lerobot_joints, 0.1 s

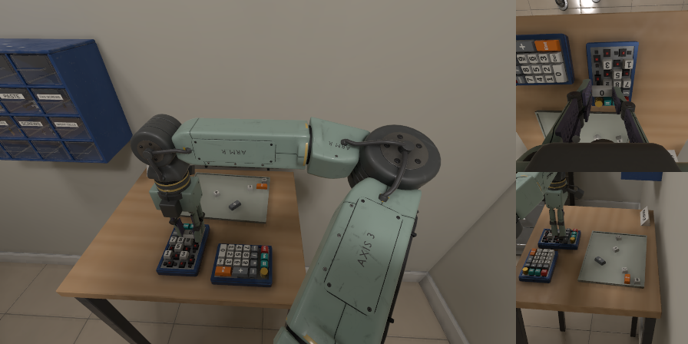R joints 47 109 -77 124 -68 89 89, 582 123 75, 1 -1 -100, 18 98 0, 34. Torso joints 568. Base. Camera 241 -8 510, 78 -7 -62, -10 -100 0
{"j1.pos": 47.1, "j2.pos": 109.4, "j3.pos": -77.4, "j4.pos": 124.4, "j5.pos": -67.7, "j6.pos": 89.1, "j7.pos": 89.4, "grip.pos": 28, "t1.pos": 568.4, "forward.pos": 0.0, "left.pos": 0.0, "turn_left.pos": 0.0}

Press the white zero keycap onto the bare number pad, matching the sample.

{"j1.pos": 41.2, "j2.pos": 108.3, "j3.pos": -75.9, "j4.pos": 128.4, "j5.pos": -67.3, "j6.pos": 89.4, "j7.pos": 98.0, "grip.pos": 25, "t1.pos": 569.8, "forward.pos": 0.1, "left.pos": 0.1, "turn_left.pos": 0.0}
